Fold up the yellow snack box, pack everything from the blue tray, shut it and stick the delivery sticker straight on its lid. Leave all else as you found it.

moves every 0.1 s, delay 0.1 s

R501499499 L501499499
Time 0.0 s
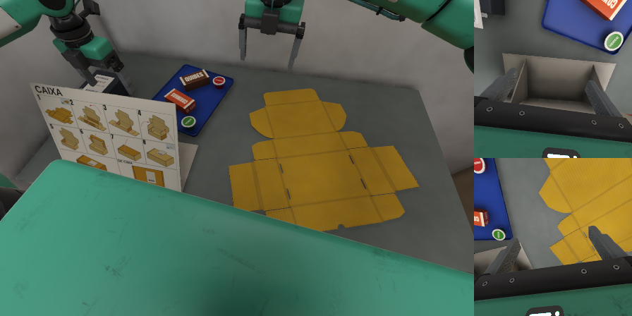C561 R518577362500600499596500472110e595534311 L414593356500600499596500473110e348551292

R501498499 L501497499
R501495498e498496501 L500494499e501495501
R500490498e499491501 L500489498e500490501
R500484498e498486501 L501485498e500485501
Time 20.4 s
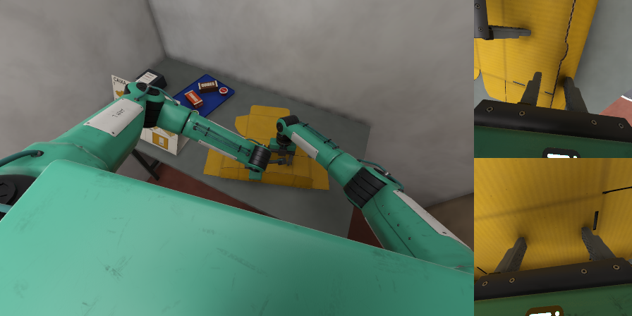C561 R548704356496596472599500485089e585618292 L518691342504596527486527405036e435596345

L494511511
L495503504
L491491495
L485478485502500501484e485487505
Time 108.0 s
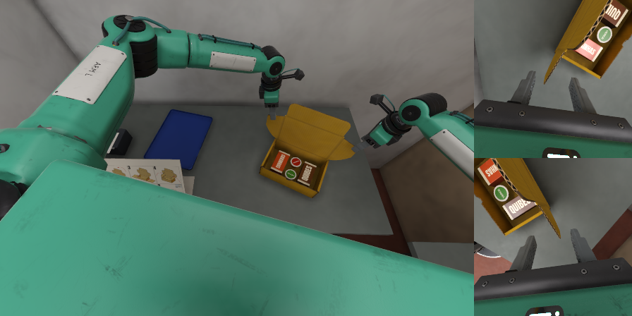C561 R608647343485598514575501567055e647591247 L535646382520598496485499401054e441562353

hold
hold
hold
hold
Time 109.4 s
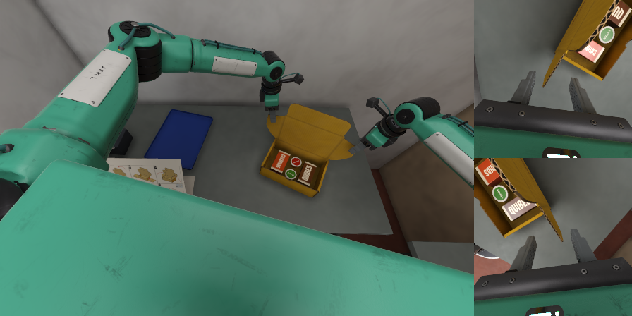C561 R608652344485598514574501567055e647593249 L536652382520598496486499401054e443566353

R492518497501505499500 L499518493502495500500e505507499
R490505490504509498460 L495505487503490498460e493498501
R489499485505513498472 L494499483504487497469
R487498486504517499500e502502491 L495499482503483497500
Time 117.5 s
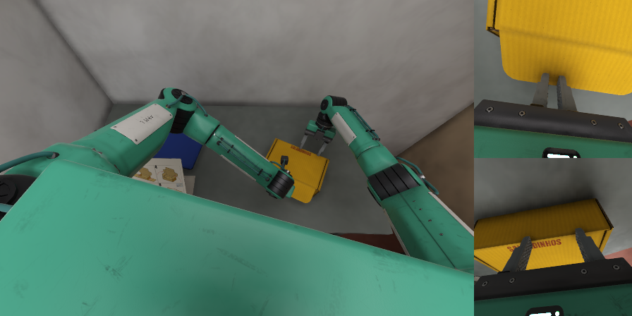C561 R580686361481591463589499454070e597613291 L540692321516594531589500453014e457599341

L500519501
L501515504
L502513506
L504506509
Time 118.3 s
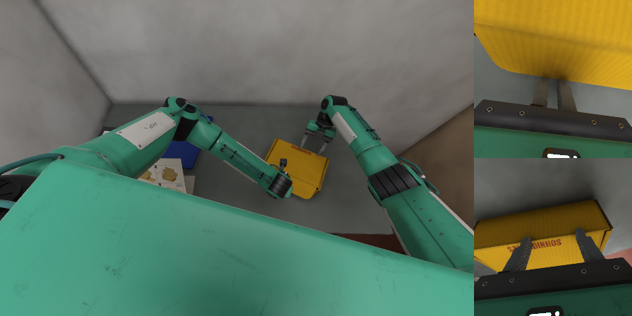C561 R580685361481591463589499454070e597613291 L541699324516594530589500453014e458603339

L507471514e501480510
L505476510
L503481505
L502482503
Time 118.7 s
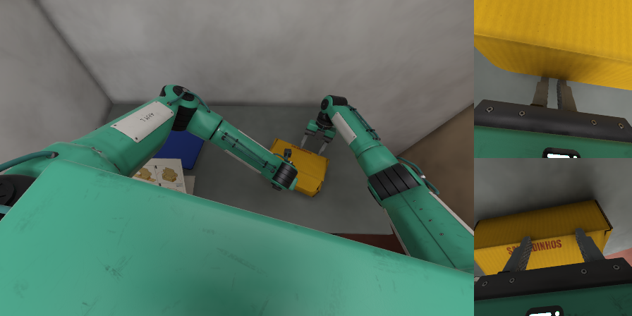C561 R580685361482591464589499454070e597613291 L544690328516594530589500453014e458596342

L502480504
L505483509
R497510496 L507488514
L509493517e505491503
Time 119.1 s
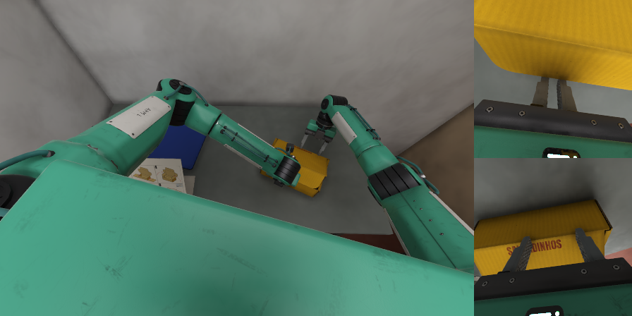C561 R580685361481591463589500454070e597612291 L544683329516594530589500454014e457593344

L509496518
L506498512
L503498505
hold
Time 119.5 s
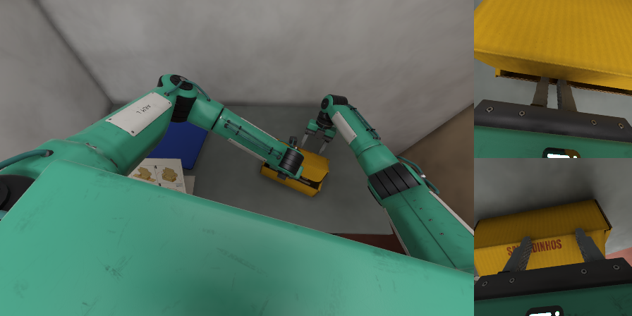C561 R580685361481591463589499454070e597612291 L547682335516594530589500454014e459591345

hold
R495500492506500498500 L501498502
R493490487511500495500 L501498503
R490484480515500493500
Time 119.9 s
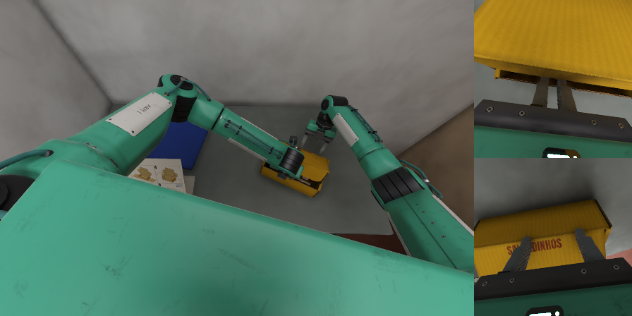C561 R580684359484593468589500454070e599614288 L548682335516594530589500454014e459590344

R488483477516500492500e530513462 L500497499
R489490479514500493500
R491498484510500495500 L499499499
R493506489506499497500 L498503498
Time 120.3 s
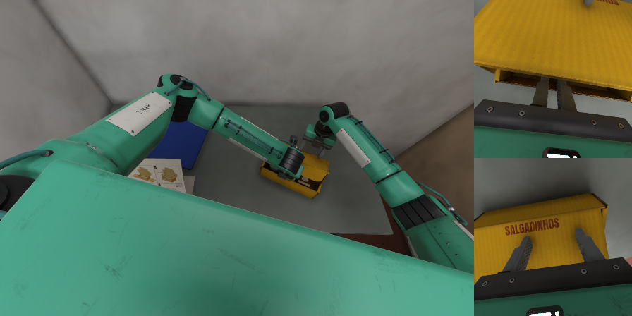C561 R576678353494599489588500453070e612620273 L547682335516594530588500453014e458590344

R494511491504499498500 L497505495
R495514492503500498500 L494501490
R496515493 L491495486
R497513496501500499500 L486489487
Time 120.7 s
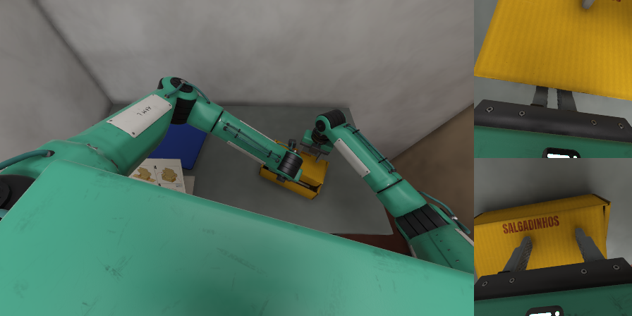C561 R574681350498600495588500453070e613622268 L546683332516594530588500453014e458592344

R498513497502499499500 L483486489e488491506
R498513498 L481484492
R499513499500500500500 L482486492
L488490494
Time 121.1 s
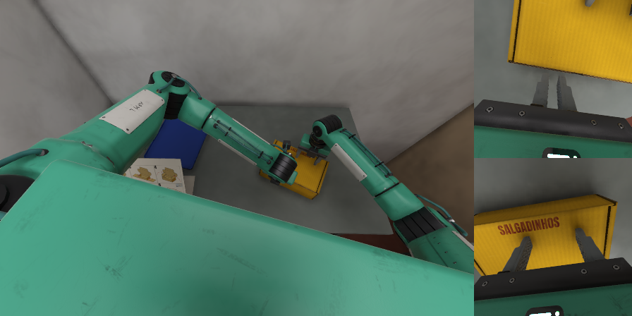C561 R574685349499600497589500454070e613624266 L539677328516594530588500453014e453589346

hold
hold
R500507499
hold
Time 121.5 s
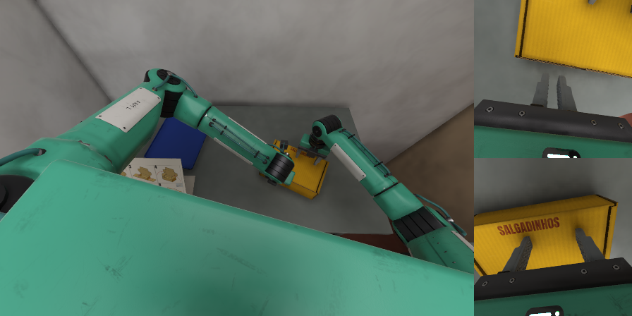C561 R574685350499600497589500454070e613624267 L537676327516594530589500453014e451588347

hold
R499494499 L482484504500500500506
R501483498500499502482 L463471509500500500513e462475511
R507480498502490508500 L446471514e446471510
R513486495504480515466 L437480515500500500506e437474504
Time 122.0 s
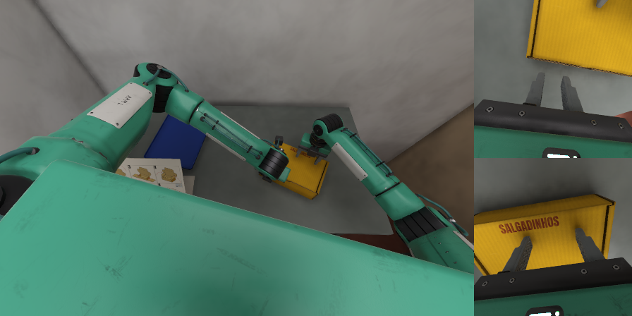C561 R574683349498600497589501454069e613623266 L530670328516594530588500453027e443583348

R517492494505476518500 L434486515e432478497
R519493495505475519483 L435488516500500500507e431478491
R520495495505474519500 L434489518e431477485
R519498495505474519482 L434489518500500501506e432475480
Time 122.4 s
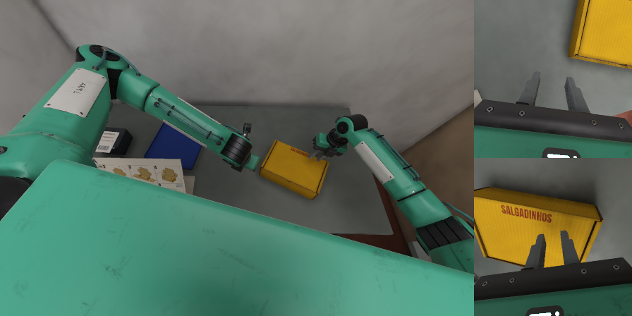C561 R581678348475597499596525485017e623620260 L504663336517594530588499453040e415573348

R515504494505475519500 L434489517e434477473
R513508493504477518500 L434490516500500500506e435478466
R507507494503485511500 L434490516e436477460
L435489517500500501507e439487452
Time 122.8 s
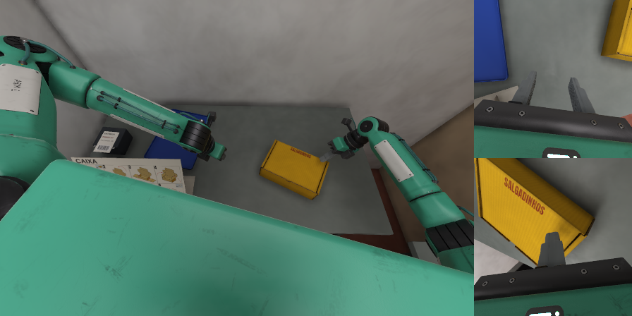C561 R588680345450586491584551520000e625618258 L476659343516594530588500453052e385563336

L434489517500501502500
R500499499 L434490516500503504506
L434490517499509509500
L435490517498514513507e472496458
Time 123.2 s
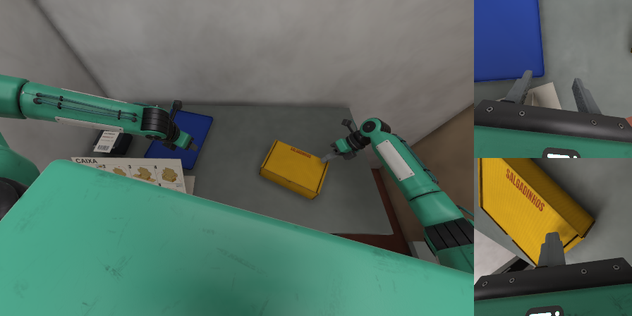C561 R589680345448585490581553525000e625619259 L448654351515594529587501451065e361557315

L436490518498516515500
L434491517497517515506
L434491517497517515500
L435492515498517516506
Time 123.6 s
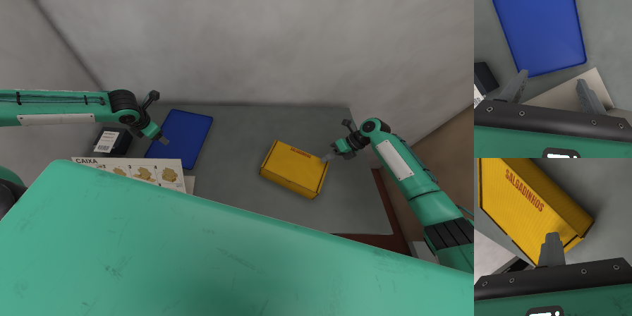C561 R589681345448585490581553525000e625619259 L421651359503597524573515433078e350556298

L435493515498517516500
L435495515498517515507
L434499515497517515500
L434503514497517516506
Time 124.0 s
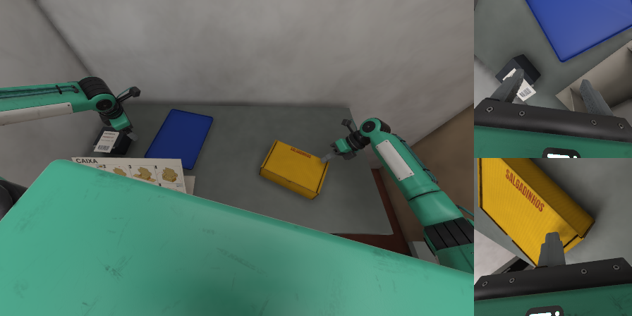C561 R589681345448585490581553525000e625619259 L393648365488597522550525417091e346555288

L436511511498517516500
L439520509498517515507
L442530507498516515500
L448538505498517516506
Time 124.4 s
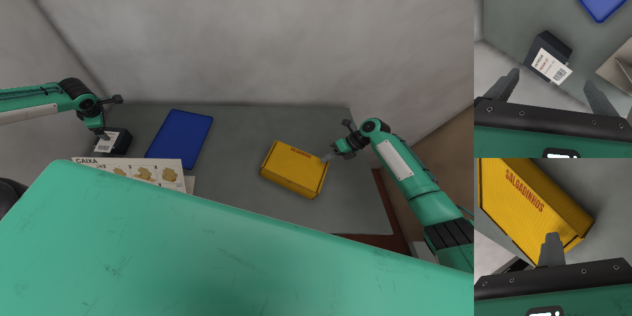C561 R589681345448585490581553525000e625619259 L365653371473594522522529407104e345556285

L463549504498517515500
L478554504498516514500e517512539
L492537502499510509500e514510530
Le507504515
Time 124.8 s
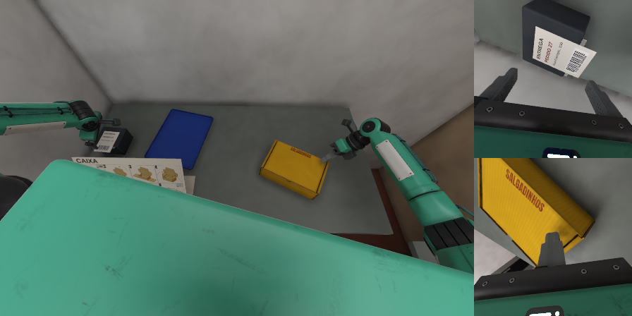C561 R589681345448585490581553525000e625619259 L348673373459587527493527404110e350559295

L502500497500501501500
hold
hold
hold
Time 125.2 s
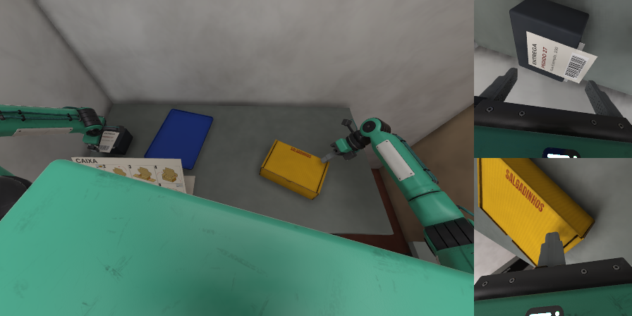C561 R589680345448585490581553525000e625619259 L347676373457586528489526404110e351559298

hold
R501500499 L502499500
R502500499 L503498499
hold
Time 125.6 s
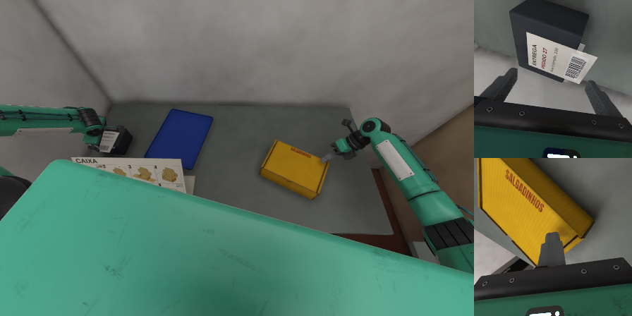C561 R589680345448585490581553525000e625619259 L348676373458586528489526404110e351559298

hold
hold
R500499499500499500500 L501511496500499500500e504507506
L501523494e507514511
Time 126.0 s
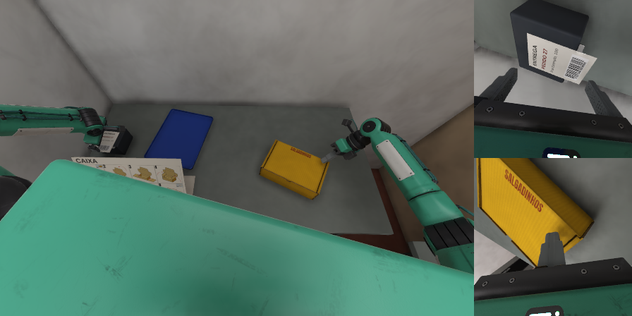C561 R590681345448585490581553525000e625619259 L348676373458586528489526404110e351560298

L501526496e510514516
L502520502
L502508506
L502497507
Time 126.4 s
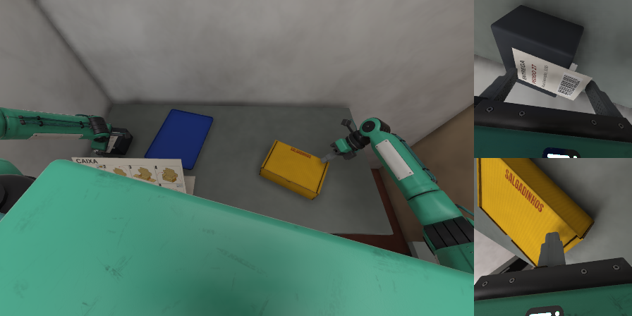C561 R590681345448585489581553526000e625618259 L348687373457586528490526404110e354565303

L501488506
L501484504
L501482506
L501484507500500500500
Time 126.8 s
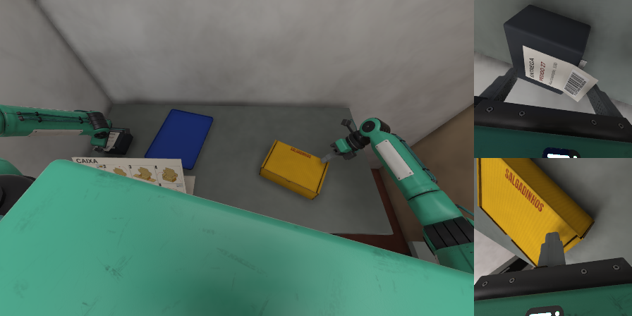C561 R589681345448585489581553526000e625619259 L349682376457586528490526404110e354564304

L500491502497500500500
L500498495493500501478
L500501491491500501500
L500500491491500501460
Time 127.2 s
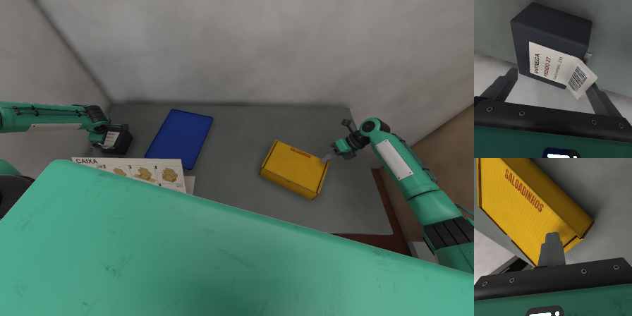C561 R589681345448585489581553526000e625619259 L348680376457588522490519402098e354563303

L499499491491500501478
L500499491491500501475
L500499492491500501500
L500498493492500501477
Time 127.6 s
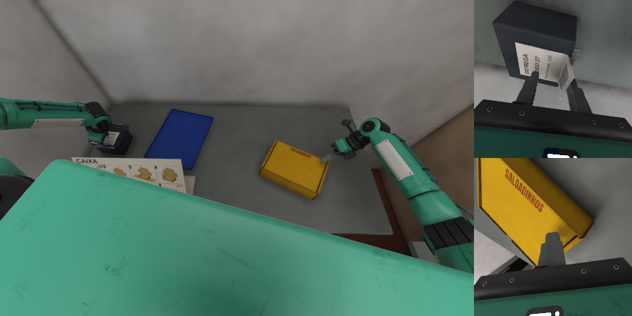C561 R589681345448585489581553526000e625619259 L348680373456589510490506401044e355563305

L500498494
L501498494
hold
hold
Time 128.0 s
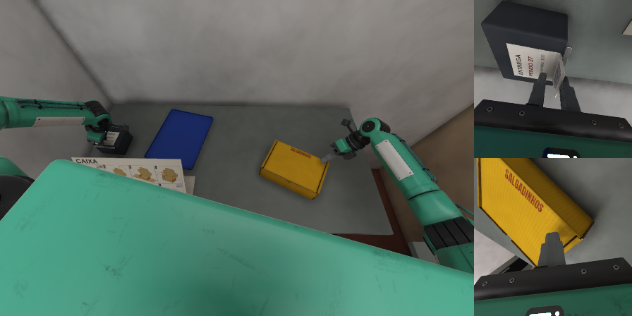C561 R589681345448585489581553526000e625619259 L348680370455589505490500401022e356563306

L500498499
L501498499500500500478
hold
hold
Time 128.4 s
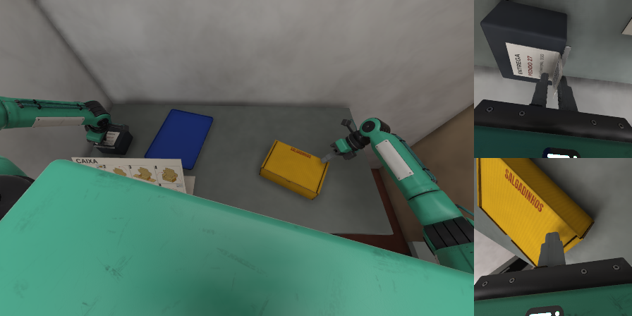C561 R590681345448585489581553526000e625619259 L348680370455589505490500401005e355563305

hold
L500499500
hold
hold
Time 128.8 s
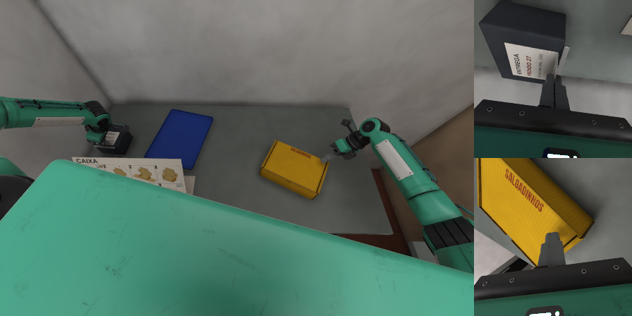C561 R589681345448585489581553526000e625619259 L348680370455589504490500401000e355563306

hold
L501473507
L502447513
L508436516
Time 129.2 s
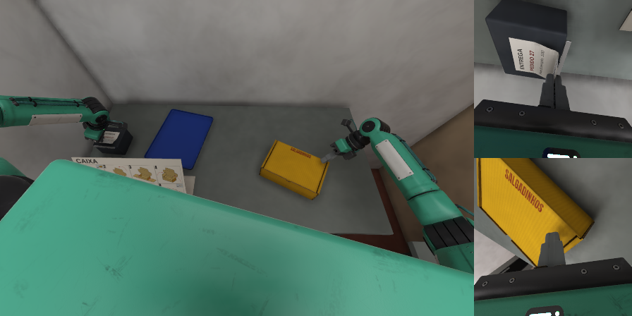C561 R589681345448585489581553526000e625619259 L348673372455589504490500401000e355562304

L516443511
L535459504e499491501
L554476495
L563489490
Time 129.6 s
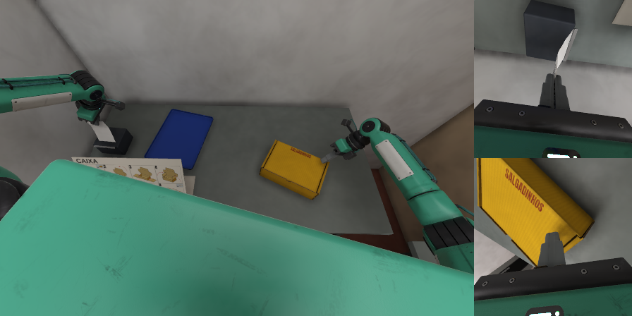C561 R590681345448585489581553526000e625618259 L359654376455589505490500401000e351557299

L565494487
L564497487
L564498486e519501530
L565499486e523499534
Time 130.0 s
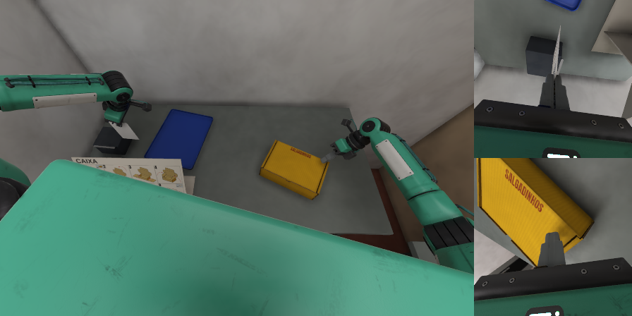C561 R589681345448585489581553526000e625618259 L385651371455589505489500401000e355557306

L565499486
L564501485
L563501485
L563502485
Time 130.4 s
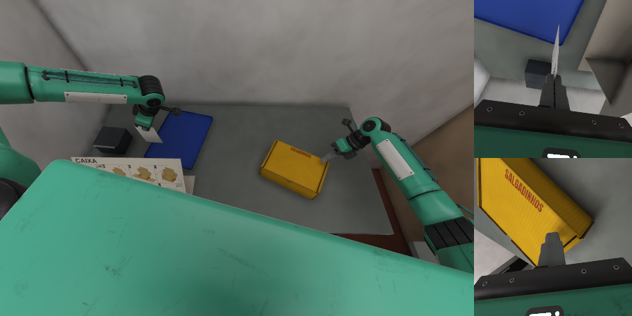C561 R589680345448585489581553526000e625618259 L412651365455589505489500401000e365557319

L564502486e540507536
L564502486505501498500e542507533
L564501486511503496500
L563502484514505495500
